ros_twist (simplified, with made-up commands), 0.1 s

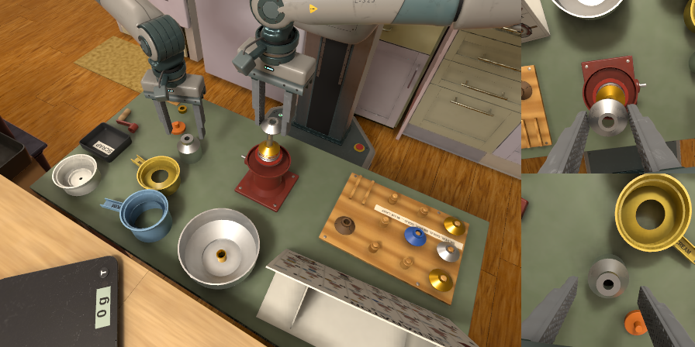R 562 -173 91, 0 0 -100, 35 -94 0, 76. L 539 64 223, 0 1 -100, 1 -100 -1, 50. Base. Camera 970 275 716, -51 -28 -82, -50 87 2

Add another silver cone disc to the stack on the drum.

right_twist: {linear: {x: 0.000, y: 0.000, z: 0.000}, angular: {x: 0.00, y: 0.00, z: 0.00}}
right_gripper: {position: 0.076}
left_twist: {linear: {x: 0.000, y: -0.003, z: -0.002}, angular: {x: 0.00, y: 0.00, z: 0.00}}
left_gripper: {position: 0.044}
cmd_vel: {linear: {x: 0.000, y: 0.000}, angular: {z: 0.00}}
